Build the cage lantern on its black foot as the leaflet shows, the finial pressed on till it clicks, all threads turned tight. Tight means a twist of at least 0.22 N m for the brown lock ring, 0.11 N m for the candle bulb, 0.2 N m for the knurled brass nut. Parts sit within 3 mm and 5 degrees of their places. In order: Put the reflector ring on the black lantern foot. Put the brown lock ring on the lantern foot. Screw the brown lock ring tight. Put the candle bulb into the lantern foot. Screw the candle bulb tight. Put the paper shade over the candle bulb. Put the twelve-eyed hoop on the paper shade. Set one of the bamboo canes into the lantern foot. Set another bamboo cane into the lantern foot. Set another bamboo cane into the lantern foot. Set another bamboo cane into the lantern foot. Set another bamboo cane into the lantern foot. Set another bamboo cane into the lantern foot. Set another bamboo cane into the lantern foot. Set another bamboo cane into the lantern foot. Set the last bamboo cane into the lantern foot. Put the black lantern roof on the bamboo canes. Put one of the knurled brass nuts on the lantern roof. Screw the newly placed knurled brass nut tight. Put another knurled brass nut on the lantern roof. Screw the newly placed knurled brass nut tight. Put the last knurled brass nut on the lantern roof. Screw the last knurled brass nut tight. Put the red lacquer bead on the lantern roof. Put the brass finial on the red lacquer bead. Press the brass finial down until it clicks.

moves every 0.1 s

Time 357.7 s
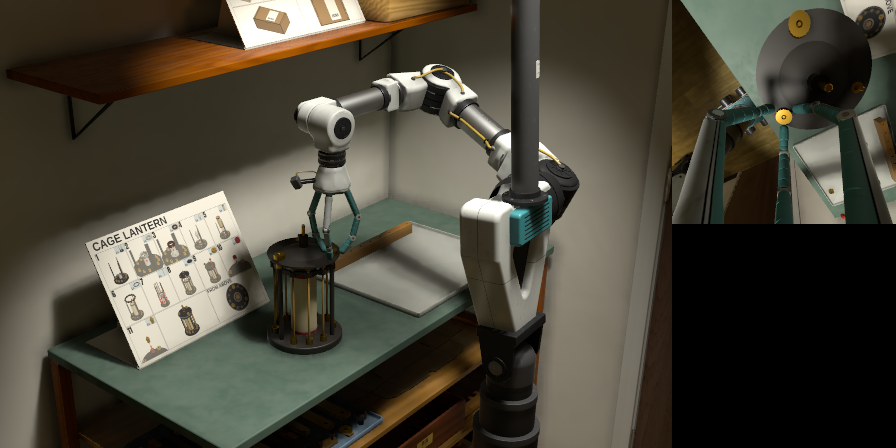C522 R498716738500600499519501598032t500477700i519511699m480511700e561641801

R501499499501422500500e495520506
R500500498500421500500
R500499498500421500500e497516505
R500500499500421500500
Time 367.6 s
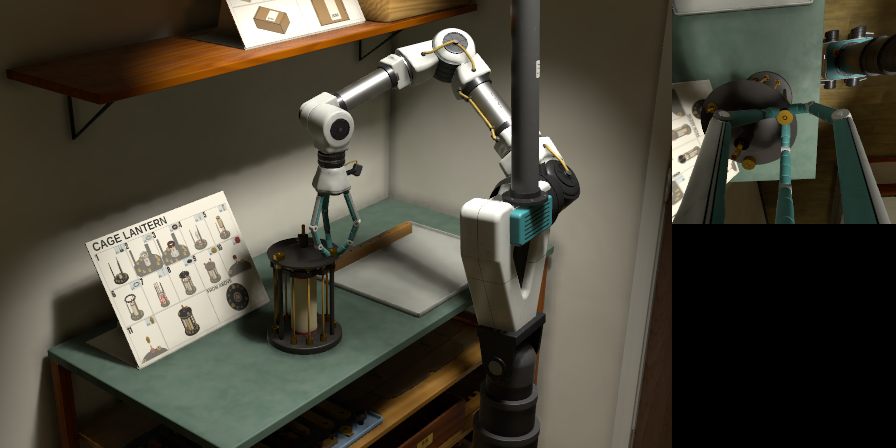C522 R498717738500600501527501404017t500487698i515504699m488510699e566618788

R501499496500510500500t502522491i456501482m530471481e502496497
Rt502522491m529470481e502497498
R501499495500503500500t502522491m529469481
Rt502522491m529468481
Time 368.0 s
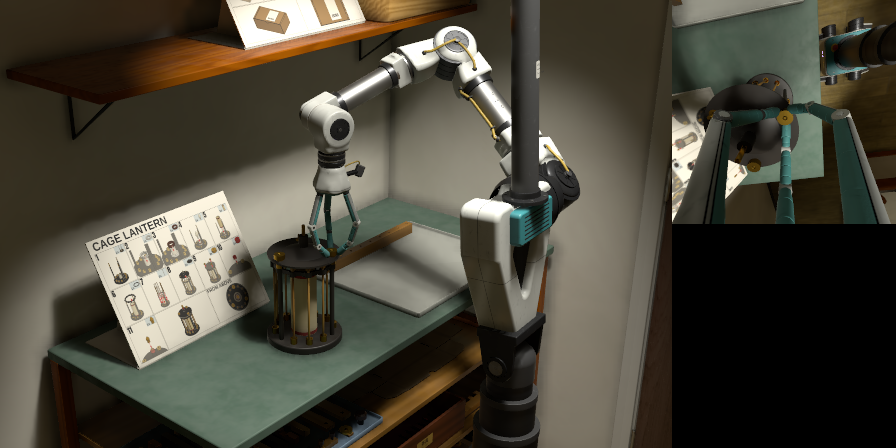C522 R498717738500600501518501402017t500487698i515504699m488511699e567617787

Rt502522491
Rt502522492i457502483m529468481
Rt501512497i478498493m516485493
Rt500501500i500500501m501500500
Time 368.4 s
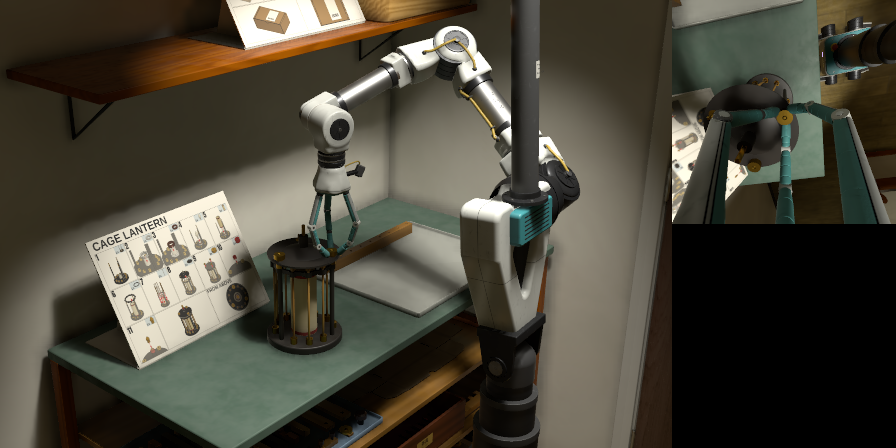C522 R498717738500600501517501401017t500486699i515503699m488511699e567617787

R501498496t500499500i501501500m499501500
Rt500499499m498501500
Rt500499499i500503499m498501500
Rt500499499i501503500m497501500
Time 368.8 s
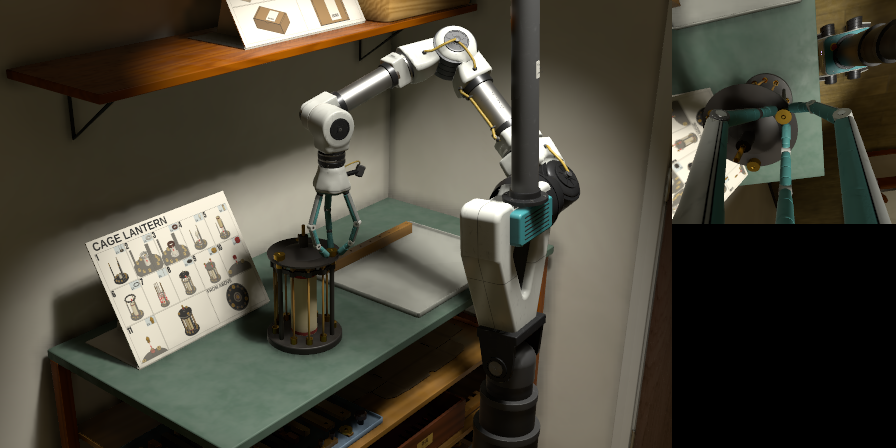C522 R498716737500600501516500401024t500482699i517505699m485512699e567616787

R500493498t500495500i504506500m495501500
R500484498t500494501i503506501m495500500
R506478504500495500500
R516478514500488500500
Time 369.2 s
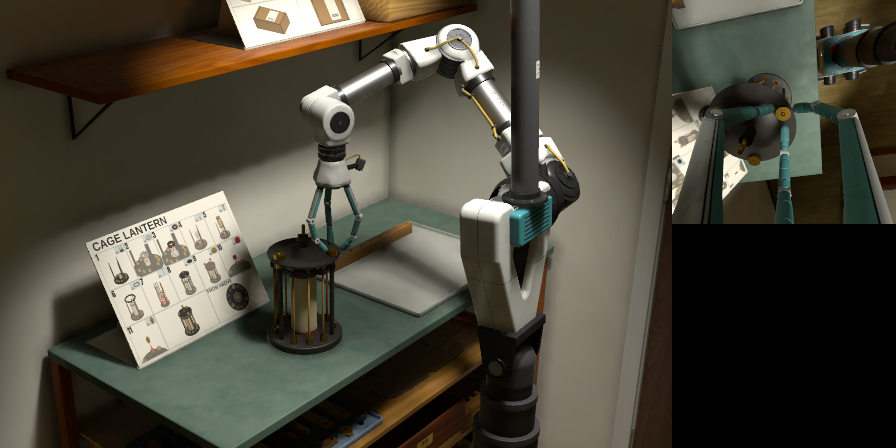C522 R499712738500600500519500402034t500476700i520511700m480513700e568615787

R529487526500479500500i500501500
R542500539500471500500
R550511547500465500500e552522548
R555517551500461500500e558528549
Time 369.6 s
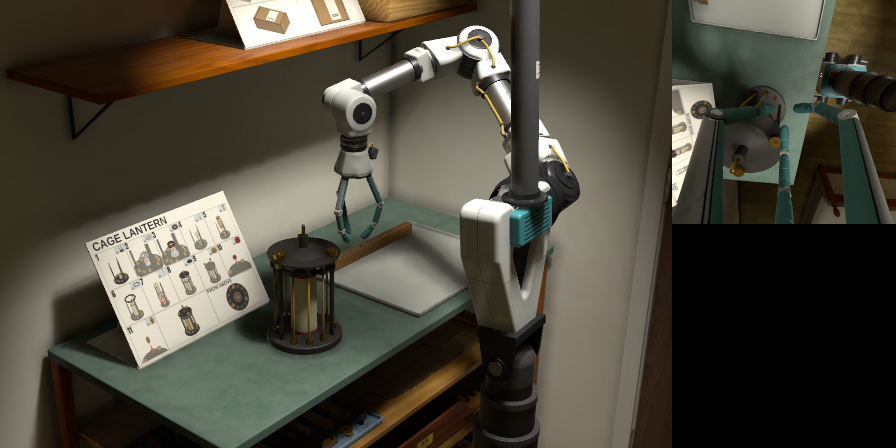C522 R510711748500600500545500411034t500476700i520511700m480513700e582619798

R556520552500459500500m499499500e562532546
R556522552501459499500
R556524552501459499500
R555525552501459499500
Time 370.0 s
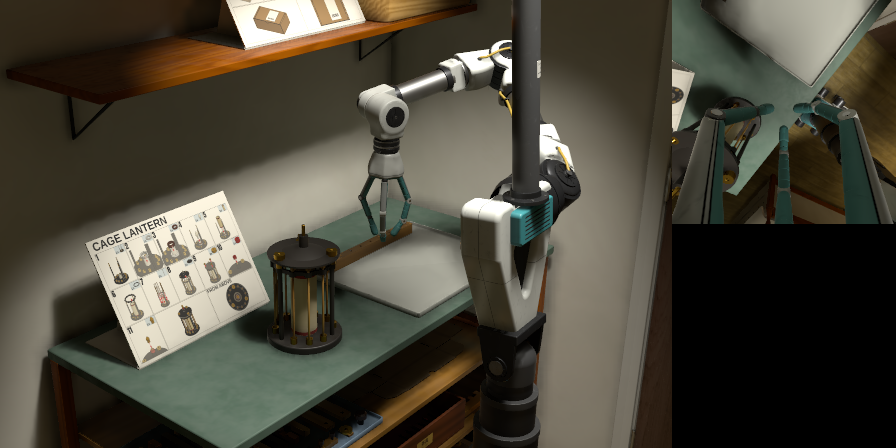C522 R531719768499600500583500445034t500476700i520511700m479512700e603630813

R554526552501459499500e573548527
R554527552501459499500e576550520
R553528551501459500500e577550511
R553529551501458500500e576553504
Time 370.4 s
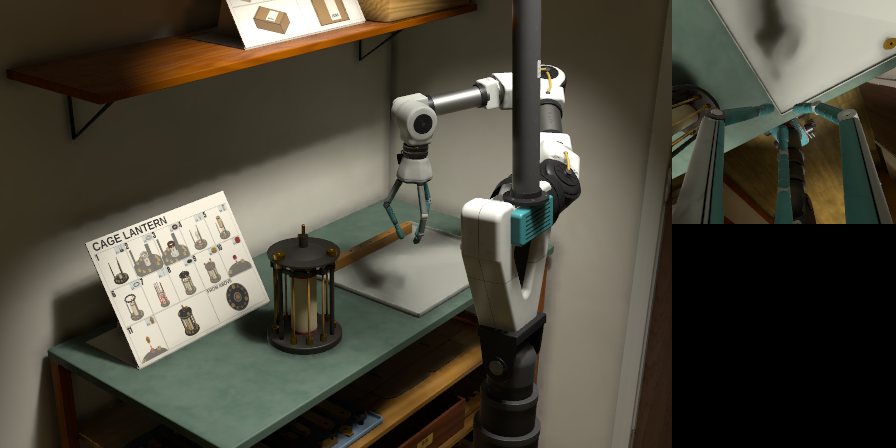C522 R549729786499600500599501488034t500476700i520511700m479512700e628646820

R553530551501458499500e576554498
R552530551501458499500e573559492
R552531551501459499500
R552531552501459500500
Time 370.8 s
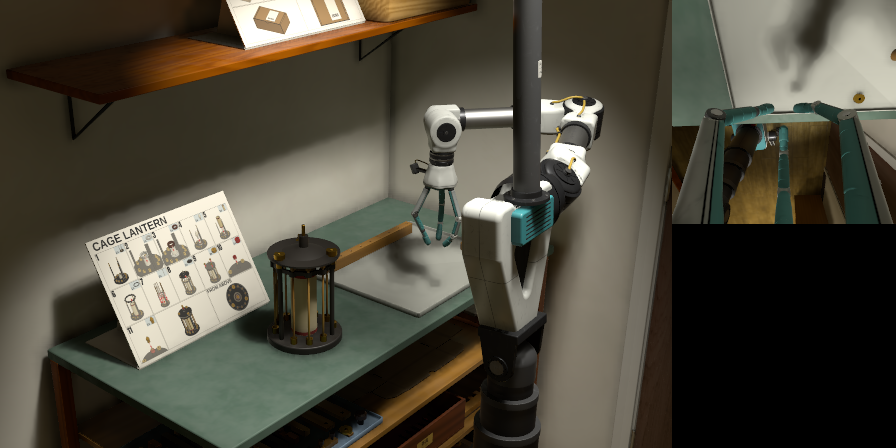C522 R566739803499600500594501534034t500476700i520511700m479512700e652665818

R553531552501459500500
R553531552501459500500
R552531551501459499500
R550530550501460499500
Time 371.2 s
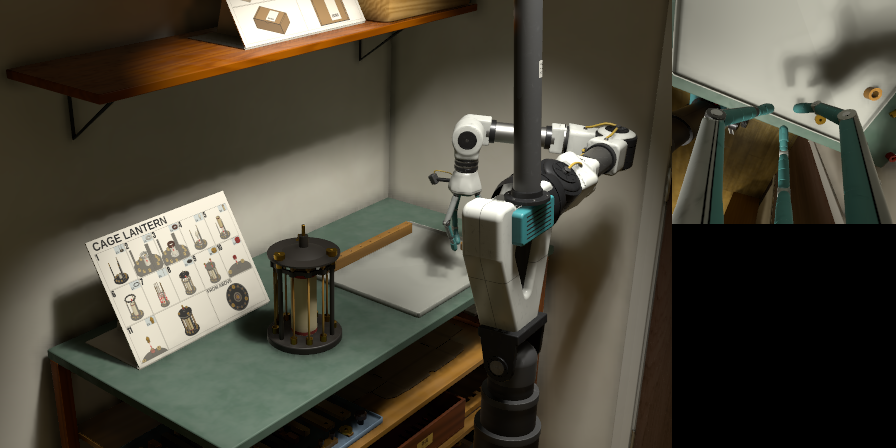C522 R584750820499600499569501573034t500476700i520511700m479512700e670680808

R546527546501463499500e533528473
R541523539501467500500e524525477
R532518530501474500500
R522512521501482500500
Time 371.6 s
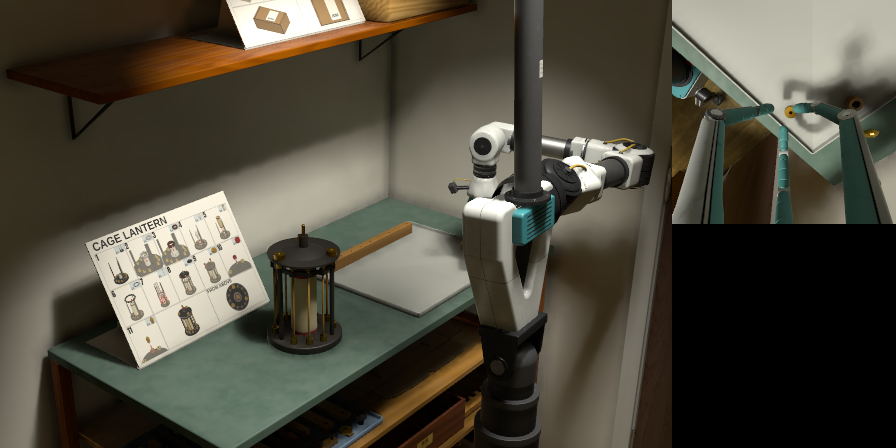C522 R596757832499600499542501591034t500476700i520511700m479512700e679688800

R513507513501489499500
hold
R502500501
R501499499501499500500
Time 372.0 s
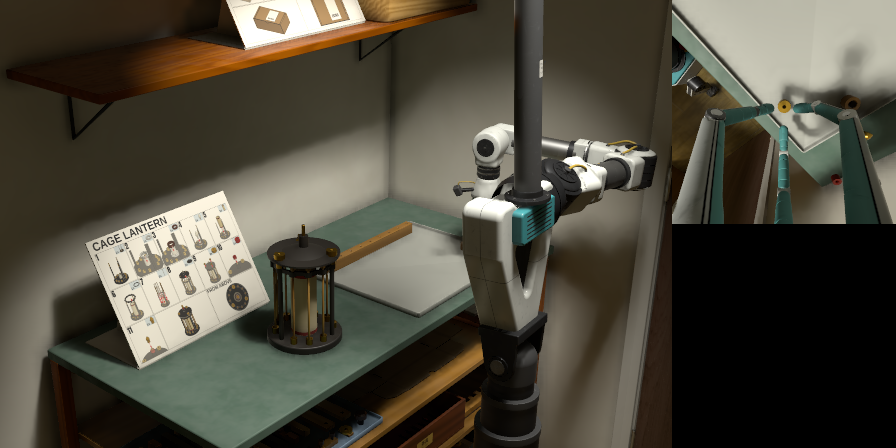C522 R599759836500600499533501594034t500476700i520511700m479512700e681689799

hold
hold
R499506498
R498514498
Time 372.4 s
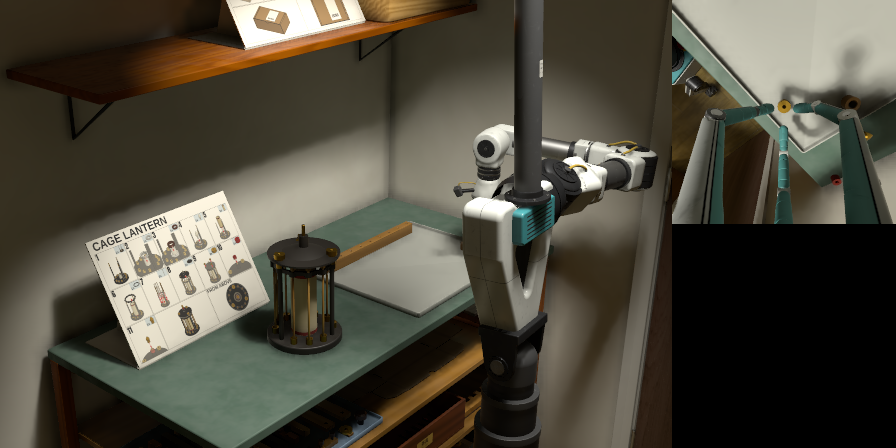C522 R599760835500600500532500595034t500476700i520511700m479512700e681690799

R498521498
R499522498
R499521498
R500518498
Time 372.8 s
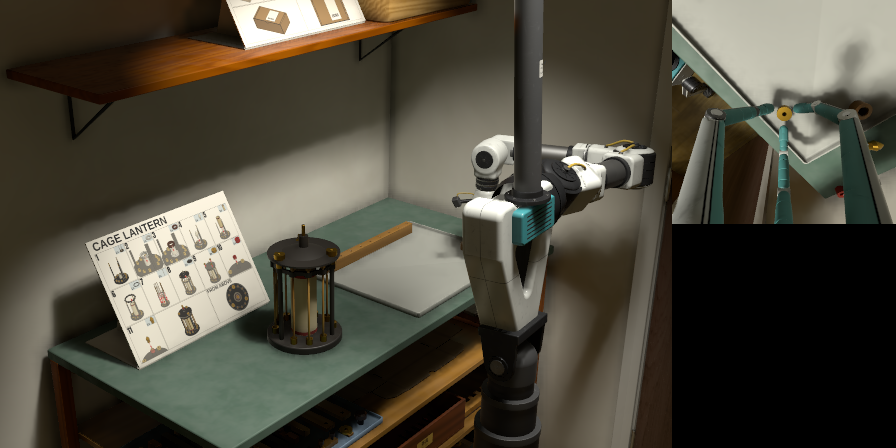C522 R599768835500600500532500595034t500476700i520511700m479512700e681689799

R500511499
R500505499
hold
hold
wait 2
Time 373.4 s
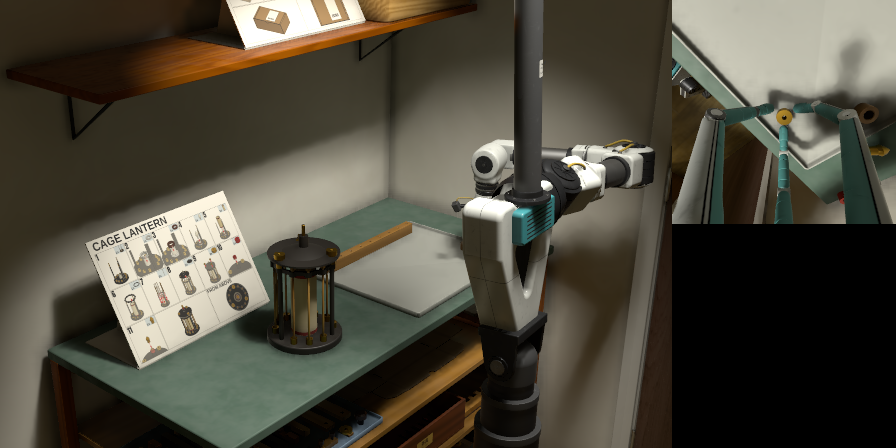C522 R599770835500600500533500595034t500476700i520511700m479512700e680688800

hold
R500498499
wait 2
Rt500505500i496498500m505498500
hold
Rt500505500i496498500m505498500
Rt500505500i496498500m504497500
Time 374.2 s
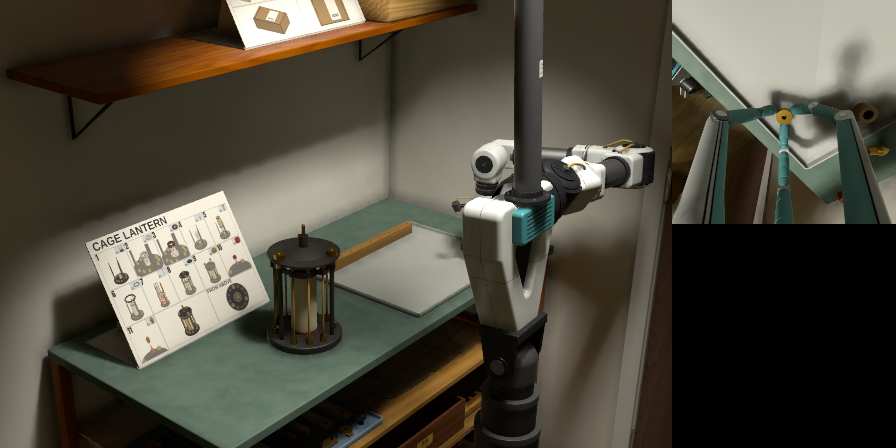C522 R599770835500600500533500595024t500482700i516509699m484509700e680688800

Rt500505500i496498500m504497500
Rt500505500i495497500m501500500
Rt500504499i495497498m505497498
Rt500507497i490494496m511494496
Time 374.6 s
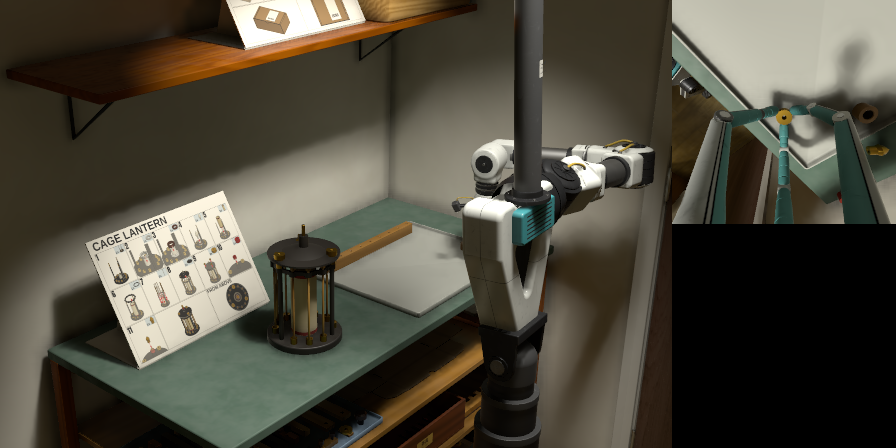C522 R599770835500600500533500595020t500484700i514509700m485509700e680688800

R500499499
hold
Ri492495497
hold
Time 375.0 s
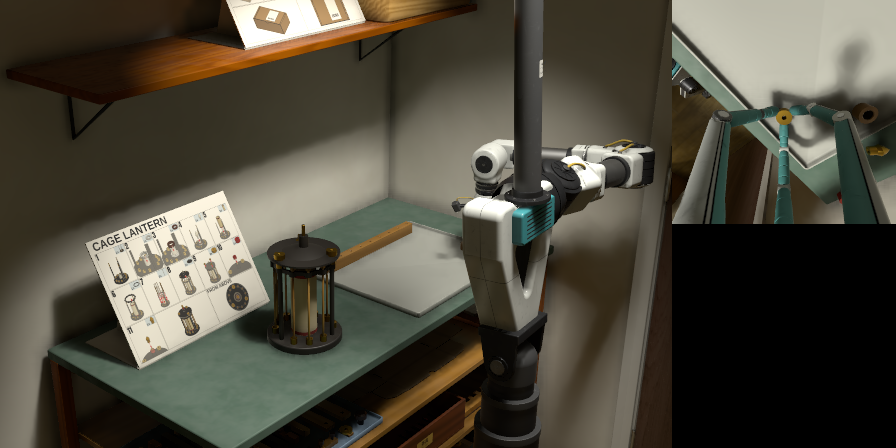C522 R599770836500600500533500595019t500485699i514508699m485509700e680688800

R500492499i491496497
R500481498
R493469494500497500500
R482461487500491500500
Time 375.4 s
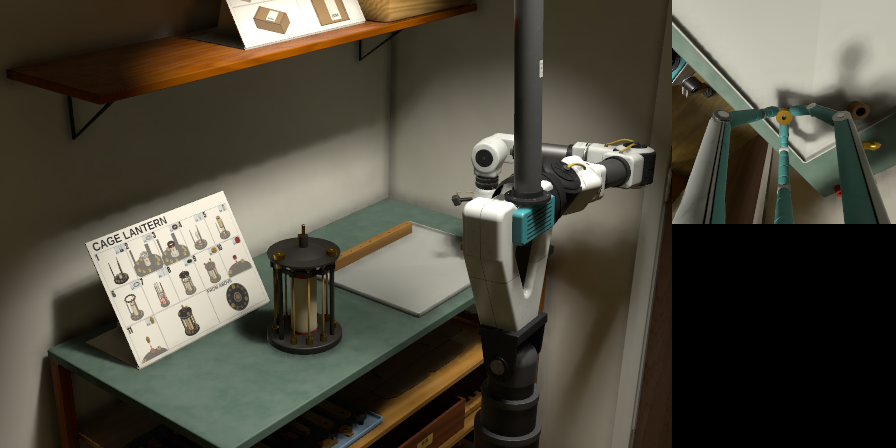C522 R598766835500600500532500595019t500485699i514508699m485509700e680688800

R468456478500484500500
R456455471500478499500
R449455465500475499500
R445456463500473500500
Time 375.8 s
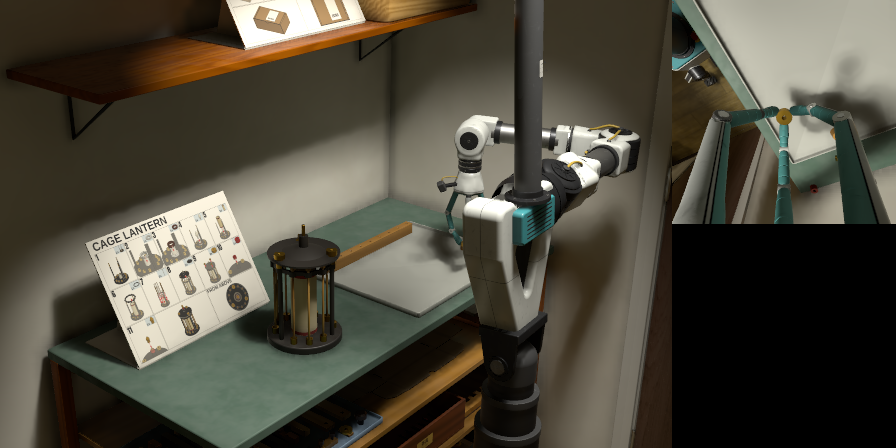C522 R584750826500600500507500600019t500485699i514508699m485509700e672681807

R444456462500472500500
R444456462500472500500
R444457461500472500500
R443460460499472500500e444463520
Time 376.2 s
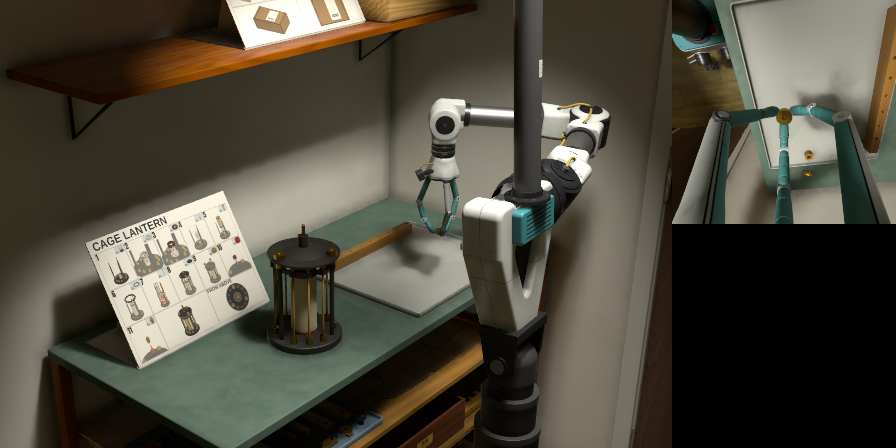C522 R565736815500600501476499597019t500485699i514508699m485509700e655669817

R442462460499472500500e441462516
R441464460499472501500e439462511
R439467459500471501500e436464507
R438470458500471501500e434467503
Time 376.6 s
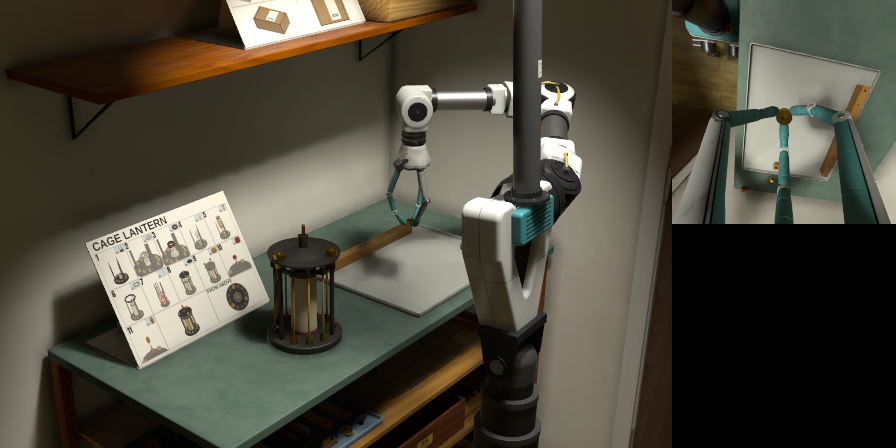C522 R545725802500600500446500584019t500485699i514508699m485509700e634656822

R438473457500471500500e431470499
R437476457500472500500e430475495
R436479457500472501500e430480491
R436482456499472501500e431483487
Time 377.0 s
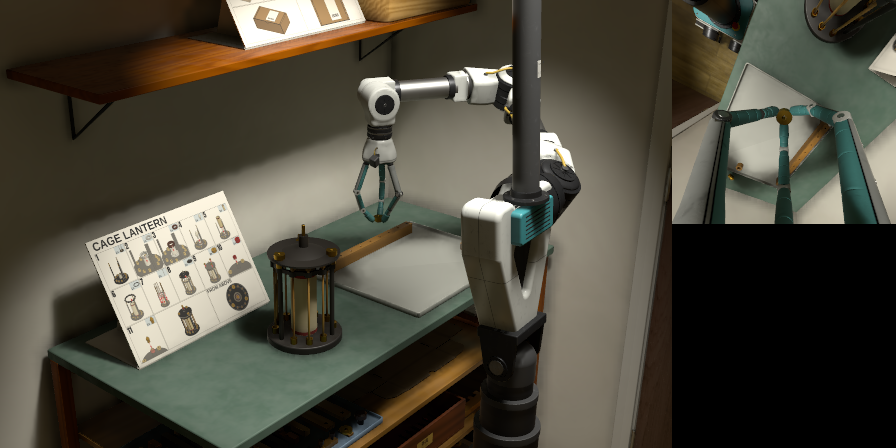C522 R524717789500600500422500562019t500485699i514508699m485509700e609646821

R436485455499472501500e431486483
R436487455500472500500
R435488455500472501500
R435489455500472501500
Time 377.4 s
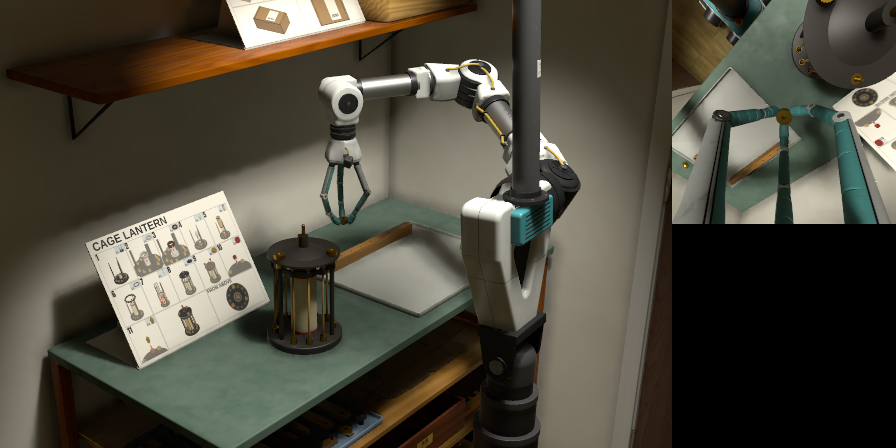C522 R505714777501600500408501538019t500485699i514508699m485509700e585642814

R437489457500473501500e437498468
R442490460500475501500e443499467
R451492466500479501500e453501470
R464496474500484501500t500505499i490496497m511494496e466502477
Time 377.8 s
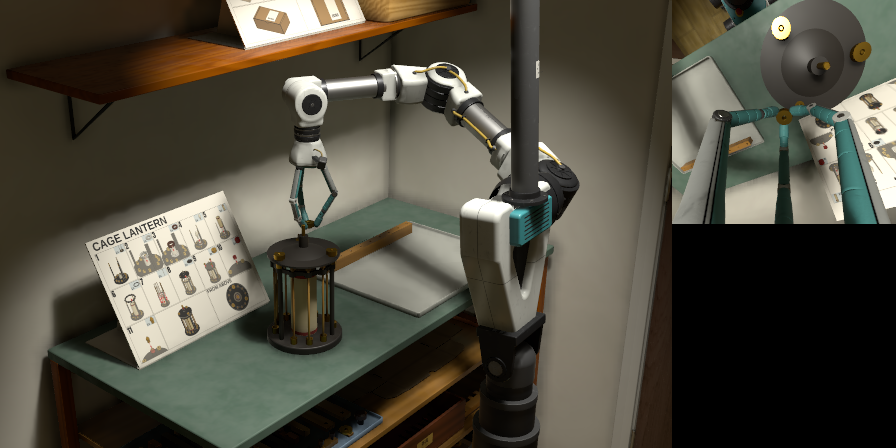C522 R485711764501600500400501510019t500485699i514508699m485509700e564641803

R477499483500490501500e479504486
R489500491
hold
R499499498
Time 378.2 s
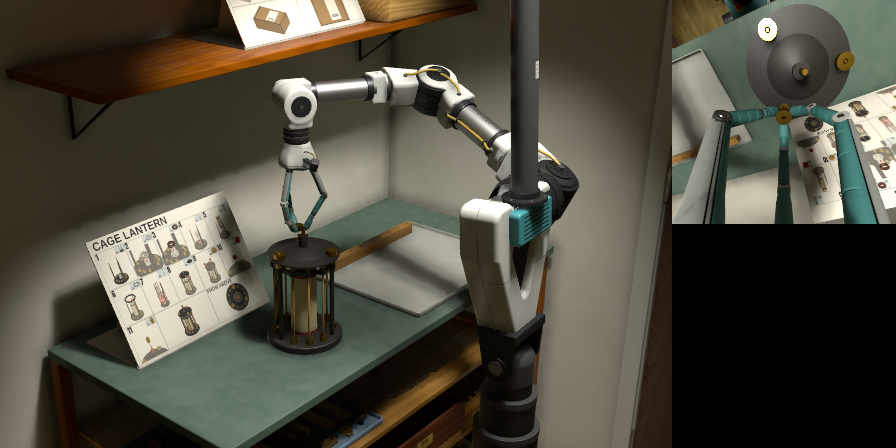C522 R479711760500600500400500501019t500484699i514509699m485508700e559641800

Rt500506498m512495496
Ri490495496
Rm513494495
hold
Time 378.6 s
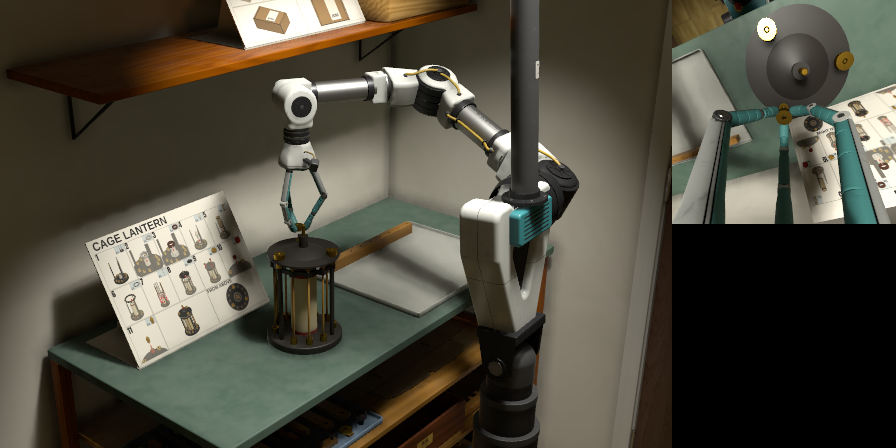C522 R479711760500600500400500501019t500485699i514508699m486509700e559642800

R501499498500497500500
R502499498500493500500
R502499497501489500500
R502499497501486500500t500507498i489495496
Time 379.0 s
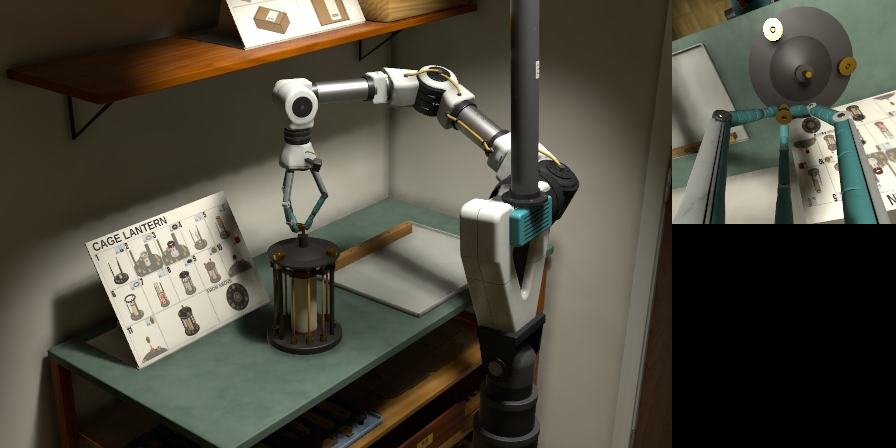C522 R479711760500600500400500493019t500485699i514508699m486508699e559642800

R502502497501488500500
R501506498500492500500i488495496m513493495
R501510498t500508498
R501512498
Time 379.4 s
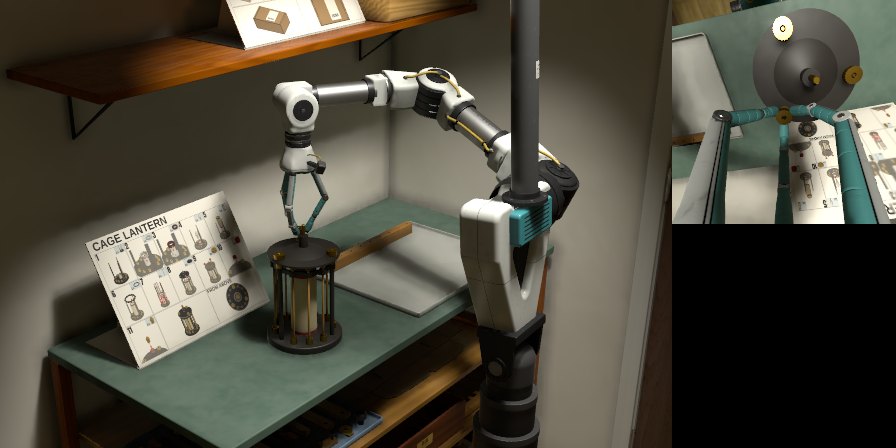C522 R479712760500600500401500484019t500485699i514508699m486508699e559643800

R501510498m514493495
Ri487494495
Ri487493495
Rt499507497
R501499498
hold
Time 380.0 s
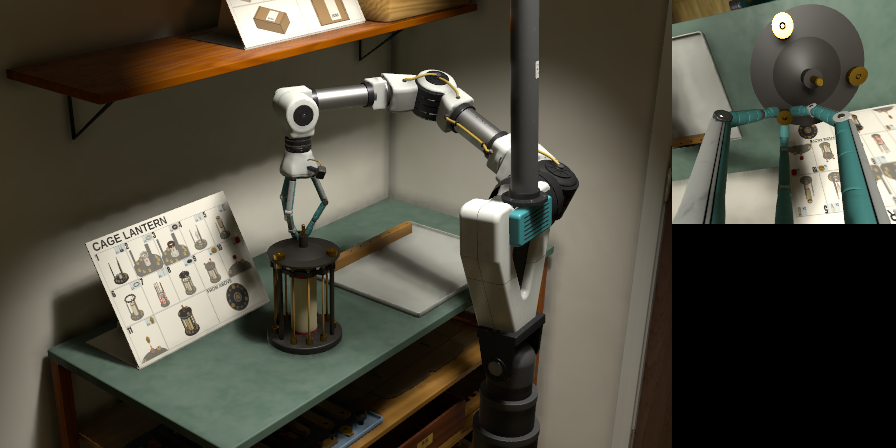C522 R479715760500600500401500484019t500486699i513509699m485509699e558645801

R501499498500504500500t499509497i485492494m518490493
R501499499500524500500t499511496i482490492m521488491e500495498
R500499499500547500500t499511496i481490492m522488491
R500499499500565500500m521487491
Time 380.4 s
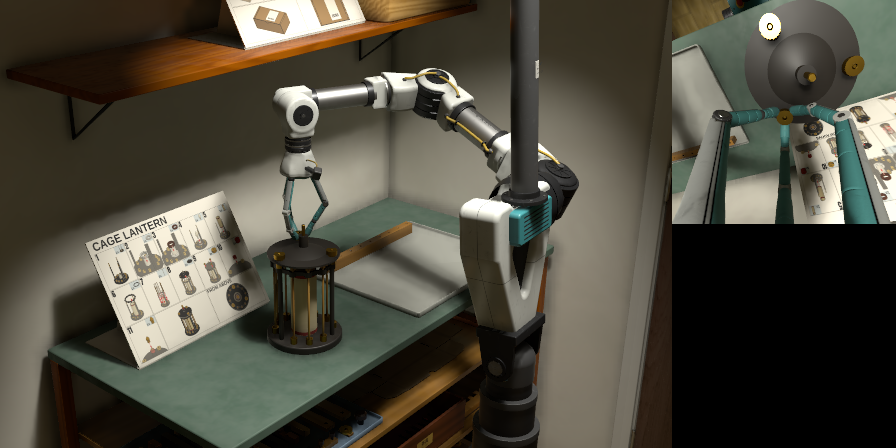C522 R479715760500600500400500505018t500486698i514508699m487510699e559643801

R500499499500573500500t499511497i479491492m519487492e500488494
R500499499500575500500
R500499499500575500500i479492492m520486491
R500499500500575500500e502487494
